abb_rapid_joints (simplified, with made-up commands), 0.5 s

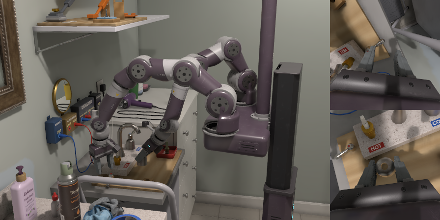R joints -41 28 72 62 -113 29 -27, 461 26 89, 63 -4 -77, -5 -100 1, 44. L joints 9 50 26 71 21 33 -56, 535 224 109, 7 -18 -98, 49 86 -13, 46. Torso joints 828. Base. Camera -241 1446 782, 36 -89 -29, -93 -38 -1
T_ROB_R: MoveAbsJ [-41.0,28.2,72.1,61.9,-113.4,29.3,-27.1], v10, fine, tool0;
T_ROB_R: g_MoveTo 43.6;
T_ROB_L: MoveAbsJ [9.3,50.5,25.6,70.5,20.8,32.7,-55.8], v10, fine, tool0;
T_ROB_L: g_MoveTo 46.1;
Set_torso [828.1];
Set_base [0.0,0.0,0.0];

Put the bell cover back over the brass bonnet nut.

T_ROB_R: MoveAbsJ [-38.2,33.2,52.0,66.8,-97.4,25.6,-47.9], v200, fine, tool0;
T_ROB_R: g_MoveTo 33.6;
T_ROB_L: MoveAbsJ [11.2,52.1,23.2,72.3,29.0,33.6,-16.5], v20, fine, tool0;
Set_base [0.0,-0.1,0.0];
